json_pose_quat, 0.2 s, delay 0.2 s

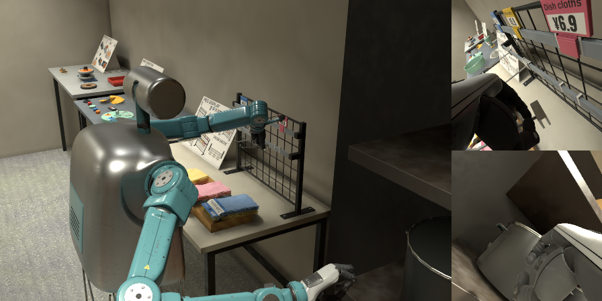R 379 -565 263, 81 -14 -57, 56 -10 82, 6, tips 18 32 107, 18 62 108, 6 43 74. L 637 279 282, 21 -4 -98, -14 -99 1, 0, tips 18 -37 106, 19 -51 108, 6 -44 67. Base. Camera -320 -1287 1005, 42 83 -37, 89 -46 0
{"right": {"position": [0.379, -0.565, 0.263], "rotation": [0.354, 0.679, 0.570, 0.298], "gripper": 0.006, "thumb": [0.018, 0.032, 0.107], "index": [0.018, 0.062, 0.108], "middle": [0.006, 0.043, 0.074]}, "left": {"position": [0.637, 0.279, 0.282], "rotation": [0.012, 0.992, -0.067, 0.106], "gripper": 0.000, "thumb": [0.018, -0.037, 0.106], "index": [0.019, -0.051, 0.108], "middle": [0.006, -0.044, 0.067]}, "base": [0.000, 0.000, 0.000]}

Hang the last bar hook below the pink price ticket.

{"right": {"thumb": [0.018, 0.031, 0.107], "index": [0.018, 0.061, 0.107]}, "left": {"position": [0.685, 0.279, 0.291], "rotation": [0.001, 0.995, 0.008, 0.104], "thumb": [0.018, -0.039, 0.105], "index": [0.020, -0.047, 0.105], "middle": [0.006, -0.045, 0.066]}}
